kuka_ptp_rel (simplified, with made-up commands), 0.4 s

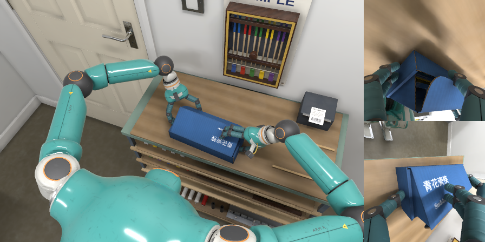R joints 59 70 -48 111 107 -57 -45, 439 -127 927, 3 67 -74, 2 74 67, 79, tips 0 -48 146, 12 48 147, -12 48 146. L joints 92 51 -81 81 -63 71 -15, 501 86 906, -20 -39 -90, 56 -80 22, 98, tips 0 57 146, 12 -57 147, -12 -60 146. Torso joints 466. Base. Camera -71 -233 1855, 48 29 -83, 39 -92 -9

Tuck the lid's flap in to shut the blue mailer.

R: PTP_REL {A1 -3.50, A2 0.44, A3 2.48, A4 -0.41, A5 3.59, A6 1.46, A7 -7.78}
R: GRIP(63.5)
L: PTP_REL {A1 -1.07, A2 3.12, A3 0.72, A4 4.53, A5 -0.32, A6 -4.53, A7 -3.54}
L: GRIP(83.3)
L: SET_middle({middle_x 0.0, middle_y 3.0, middle_z -0.7})
